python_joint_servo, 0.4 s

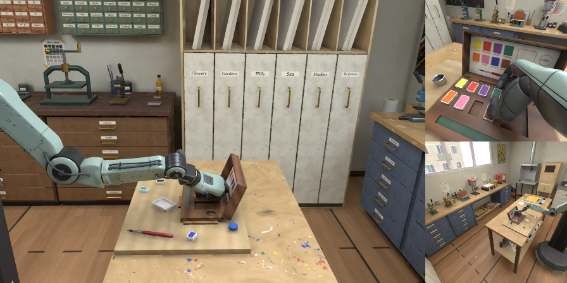R joints 87 31 64 27 -56 5, 242 -709 45, 50 0 -86, 1 -100 1, 14, tips 23 33 129, 23 78 130, 8 53 76, -13 51 68. Torso joints 714. Base. Camera -943 -662 713, 94 -4 -35, -4 -100 1
arm.servo_j([1.522, 0.546, 1.110, 0.473, -0.975, 0.090])
arm.gripper.move(0.014)
arm.move_thumb(0.023, 0.033, 0.129)
arm.move_index(0.023, 0.078, 0.130)
arm.move_middle(0.008, 0.053, 0.076)
arm.move_ring(-0.013, 0.051, 0.068)
torso.move(0.714)
base.move(0.000, 0.000, 0.000)

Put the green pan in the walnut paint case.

arm.servo_j([1.522, 0.547, 1.106, 0.473, -0.971, 0.089])
arm.gripper.move(0.011)
arm.move_thumb(0.023, 0.034, 0.129)
arm.move_index(0.023, 0.077, 0.130)
arm.move_middle(0.008, 0.054, 0.076)
arm.move_ring(-0.013, 0.052, 0.068)
